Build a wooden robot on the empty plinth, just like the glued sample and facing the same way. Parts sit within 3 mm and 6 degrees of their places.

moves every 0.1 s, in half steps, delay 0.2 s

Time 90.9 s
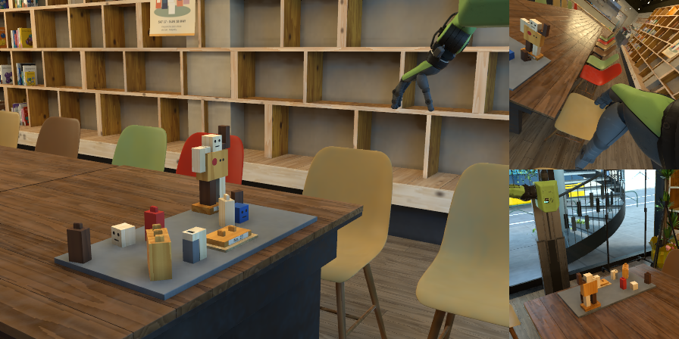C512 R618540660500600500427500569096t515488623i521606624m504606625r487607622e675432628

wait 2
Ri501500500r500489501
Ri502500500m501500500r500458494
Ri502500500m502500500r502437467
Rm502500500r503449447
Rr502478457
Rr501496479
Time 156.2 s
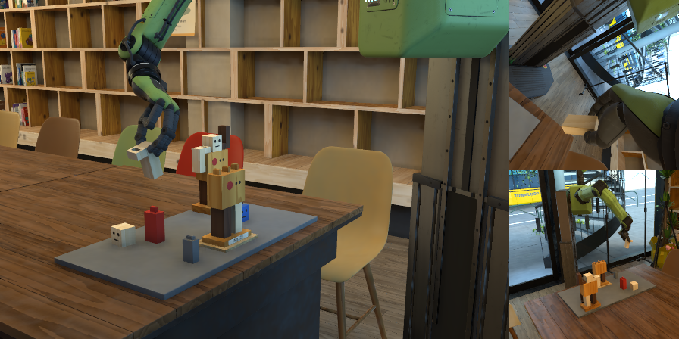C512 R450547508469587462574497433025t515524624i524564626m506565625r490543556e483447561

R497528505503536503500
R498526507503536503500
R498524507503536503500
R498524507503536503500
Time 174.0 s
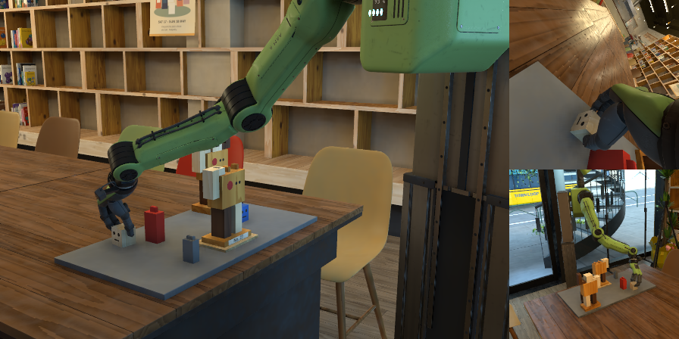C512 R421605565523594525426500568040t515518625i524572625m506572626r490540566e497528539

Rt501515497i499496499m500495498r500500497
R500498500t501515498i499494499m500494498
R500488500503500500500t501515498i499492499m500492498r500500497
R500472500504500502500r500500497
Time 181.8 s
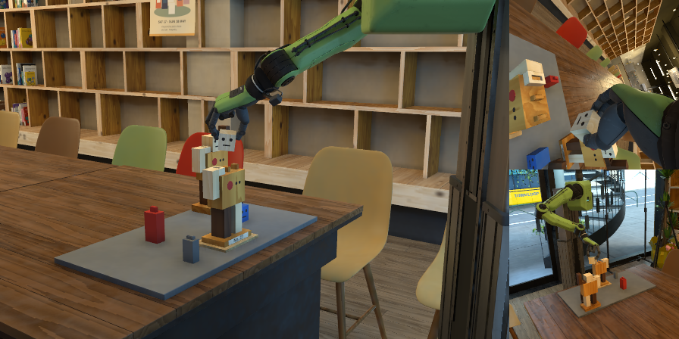C512 R482551592486588545401490490037t515520624i524572625m506572625r489543556e572471597

R491494465497466494500
R492494464497466494500
R493496466497464494500
R495496467497464494500
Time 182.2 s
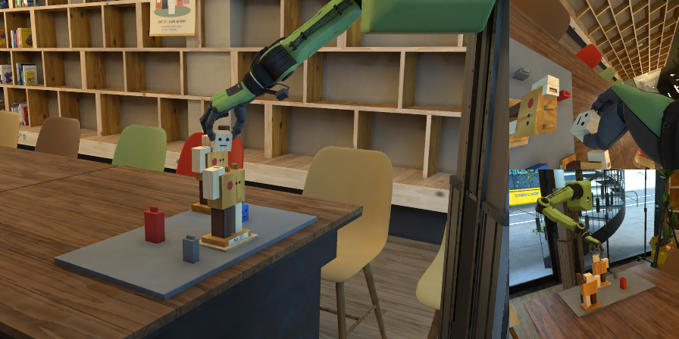C512 R480550584479590538407493464037t515520624i524572625m506572625r489543556e565462599

R499498469497464494500
R503500470499464493500
R506500473499466493500
R509502474499466493500
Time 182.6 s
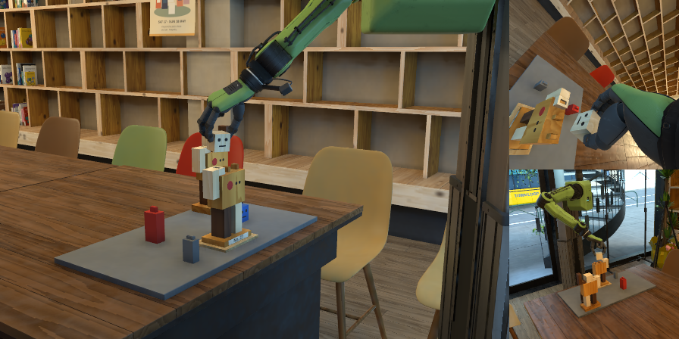C512 R479550576473592530420496440037t515520624i524572625m506572625r489543556e558455599

R513504478497470494500
R512506484497476494500
R512506489499482496500
R509504492500486497500
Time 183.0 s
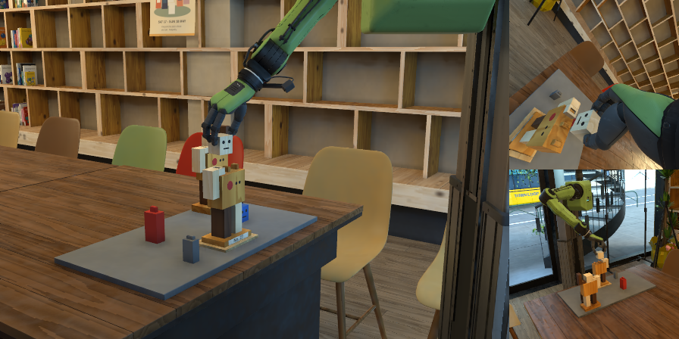C512 R481551571471593523435499424037t515520624i524572625m506572625r489543556e554451599

R507502493500488497500
R507502496500492497500
R506502497499496499500
R501500499
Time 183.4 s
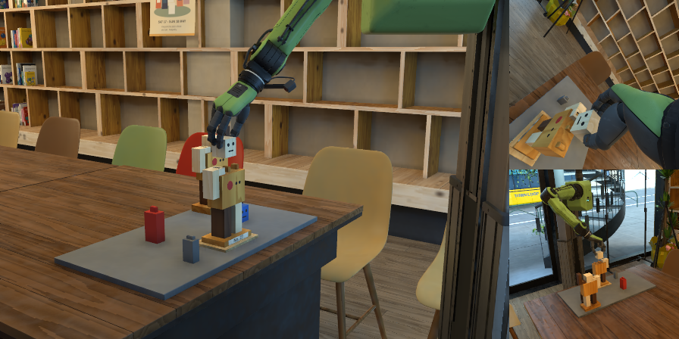C512 R483552569471594520444500417037t515520624i524572625m506572625r489543556e551450599

R500500500500500500500
hold
hold
hold
R500502500
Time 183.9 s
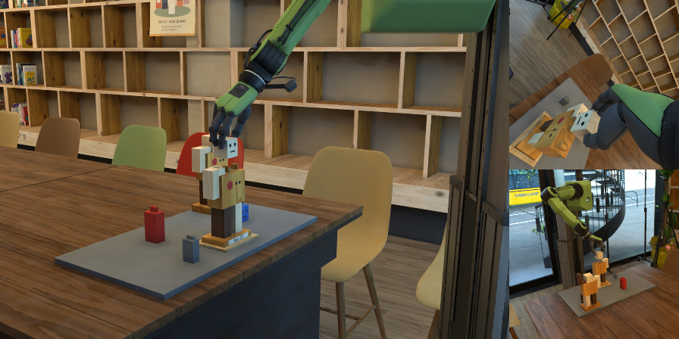C512 R484552569471594519446500416037t515520624i524572625m506572625r489543556e551450599

R501502501500502503500
R501502501
hold
R500500500
hold
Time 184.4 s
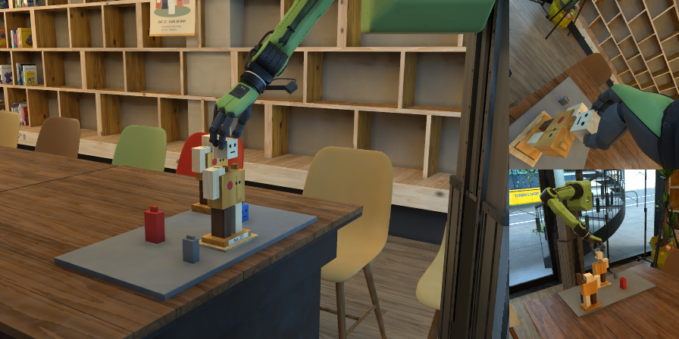C512 R484552569470594519445500416037t515520624i524572625m506572625r489543556e552451599

hold
R500504500
R500518500e500518500
R500534500e500534500
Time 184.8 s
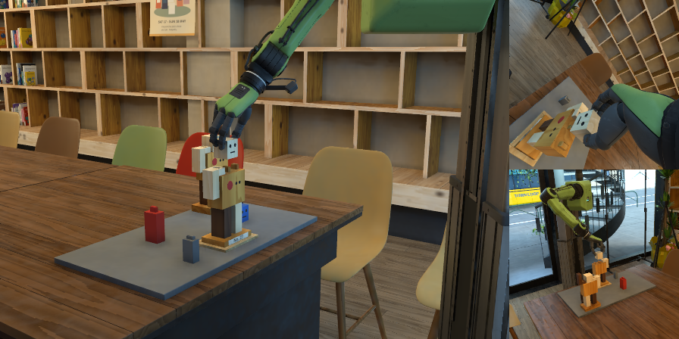C512 R484553569470594519445500416037t515520624i524572625m506572625r489543556e553451599

R499540499e500542500
R499536499e500538500
R499522499e500524500
hold
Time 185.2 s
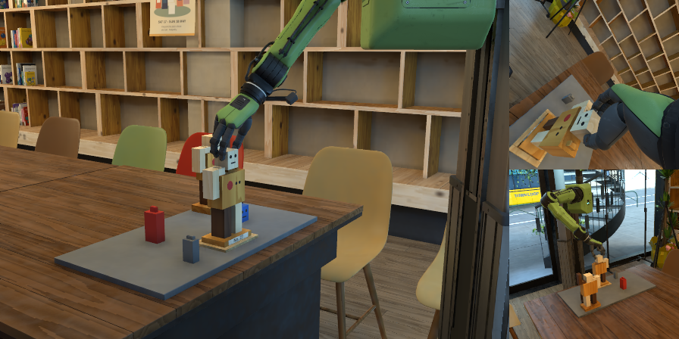C512 R484560569470594519445500416037t515520624i524572625m506572625r489543556e553457599

hold
hold
hold
hold
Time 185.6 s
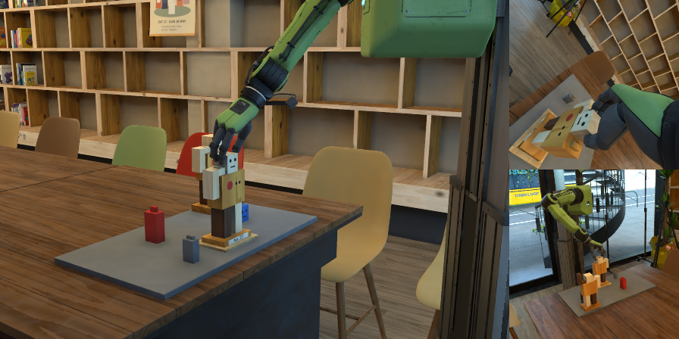C512 R484561569470594519445500416037t514519624i524571625m506571625r489543556e552460599

Rt501508499i500497500m500496499
Rt500501500i500499500m500499500
Rt500499500i500501500m500501500
Rt500498500i500503500m500503500
Rt500497500i500504500m500504500
Rt500495500i500506500m500507500r500499502
R500500500t501497500i500505500r500499505
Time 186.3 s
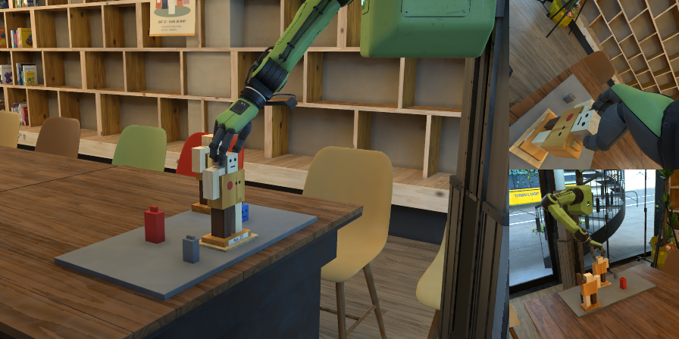C512 R484562569470594519445500416043t514516624i524574625m506574625r489543556e553460599

Ri500504500
Rr501499505
Rr501499505
R494496503500502500500
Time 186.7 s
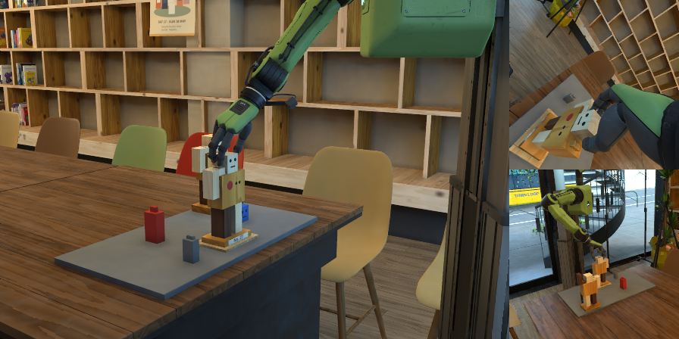C512 R484562569470594519445500416051t515513624i524579625m506580625r489542561e552460599

R482488510500506503500r500499503
R468480524500512506500
R456472534500518506500
R451466541500524508500
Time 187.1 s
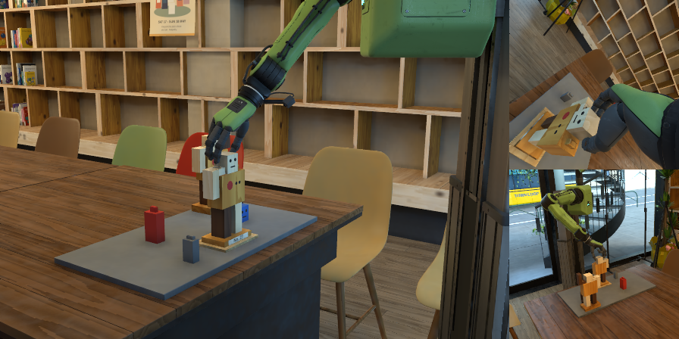C512 R481560571470593520443499418052t515513624i524580625m506580625r490540565e552459599

R451464547499530511500
R460470549499536511500
R475482544500536508500
R488492540500534508500
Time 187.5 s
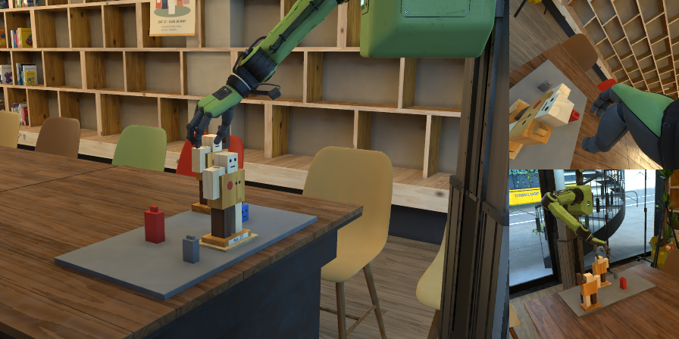C512 R470552582469591526425493434052t515513624i524580625m506580625r490540566e553459599

R498502540500536508500
R506510540500536508500
R515516540500536508500
R520522541500536506500
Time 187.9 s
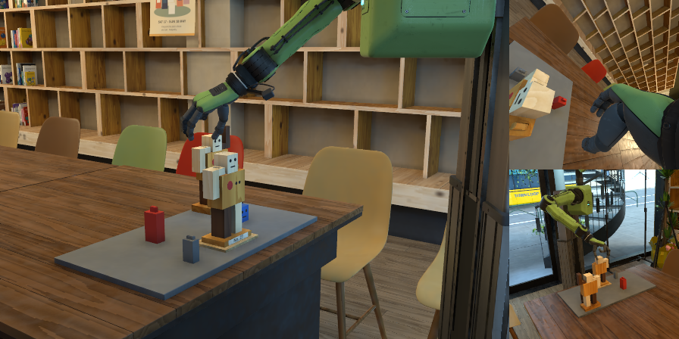C512 R469552592472590534411488457052t515513624i524580625m506580625r490540566e559464599

R526528538500536506500
R526530538500536506500
R529532538500536503500
R529534538500536503500
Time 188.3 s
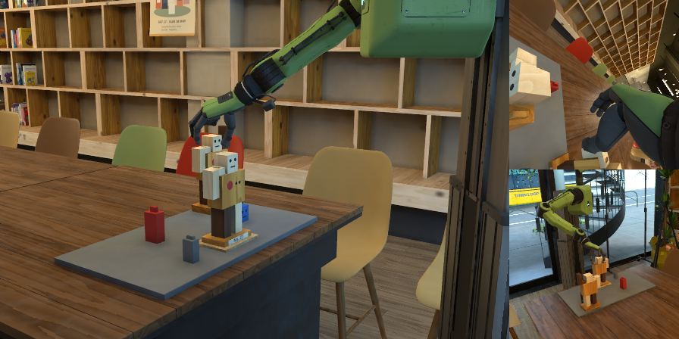C512 R473557600477589539403484480052t515513624i524580625m506580625r490540566e566473598

R529534538499536501500
R528536537499536501500
R528538537500536500500
R525536537500536500500
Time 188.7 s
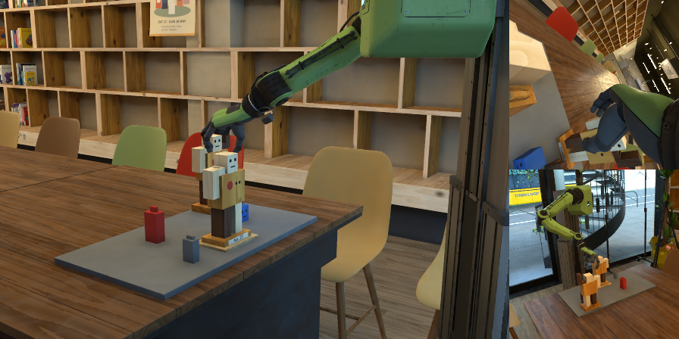C512 R481565610488589544402482511052t515513624i524580625m506580625r490540566e575490593

R523536538499536499500
R521536538499536499500
R515536538499536499500
R508534539497536497500
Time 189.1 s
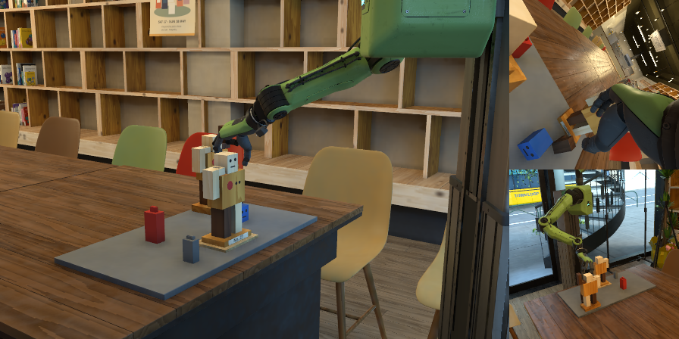C512 R487573617500590544408483534052t515513624i524580625m506580625r490540566e577500588

R505532539497536497500
R499528535496536496500
R495526531495534494500
R494522524495530494500
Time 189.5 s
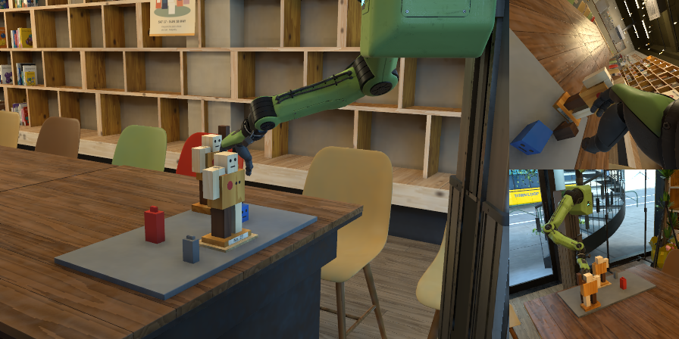C512 R489581625514591540420486559052t515513624i524580625m506580625r490540566e572513581

R493516517493526495500
R494510511495520497500
R495508507495516497500
R497504503497510497500
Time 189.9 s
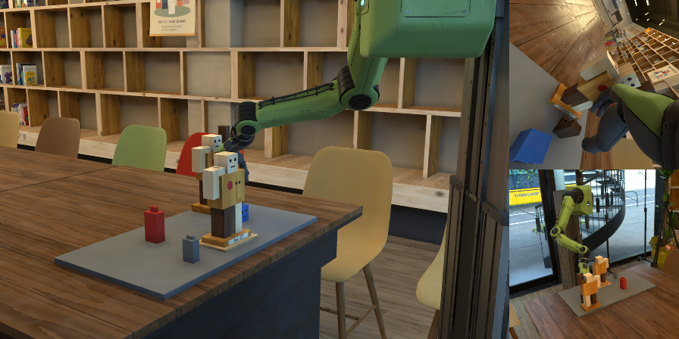C512 R488586629526592530436493576052t515513624i524580625m506580625r490540566e559521575

R500500500499504499500
hold
hold
R500500500
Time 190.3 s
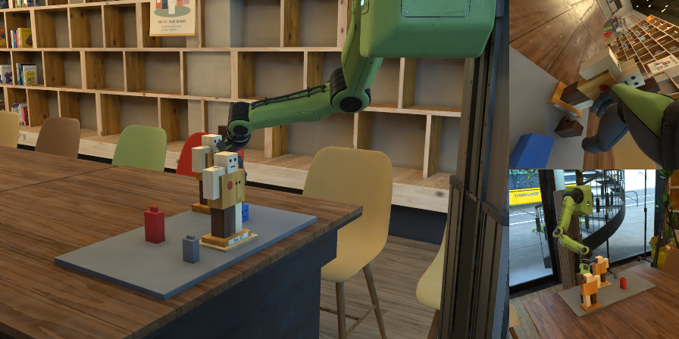C512 R488587630529592527440495579052t515513624i524580625m506580625r490540566e556522574

R500508500499500501500t500505500i500495500m500495500
R500526500496498501500
R500538500494498500500t500505500i500495500m500495500
R500540500494498500500t501500500i500500501m501500500
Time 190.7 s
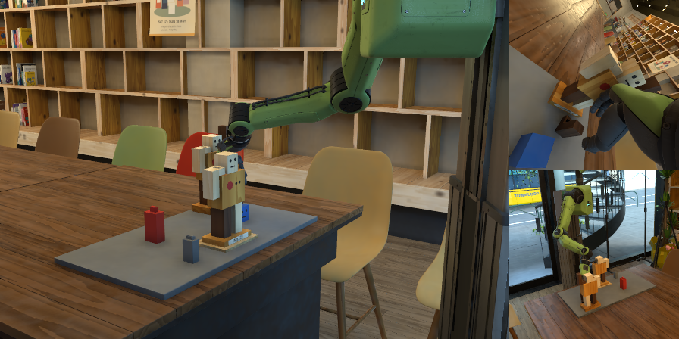C512 R488590630528592526439496579045t515516624i524576625m506576625r490540566e556523573

R500536500496498501500t500504499i500498500m500498499
R500528500496498501500t500501500m500499500
R500522500t500503500m500498500
R500518500499500501500t500501500
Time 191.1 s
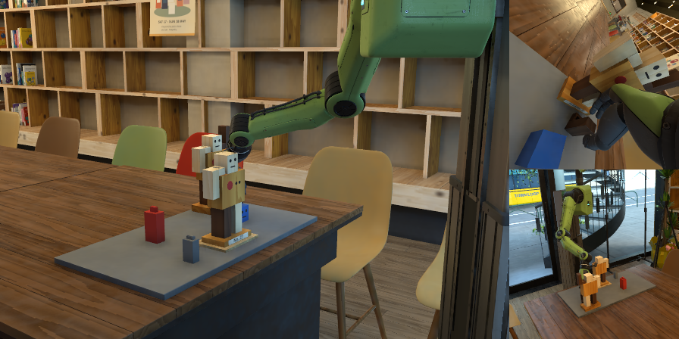C512 R488598630528593523438499578039t515520624i524574625m506574625r490540566e552525570

R500512500499500501500t500504500i500498500m500498500
Rt500500501i500500501m500500501
Rt500499500i500501500m500501500
Ri500501500m500501500
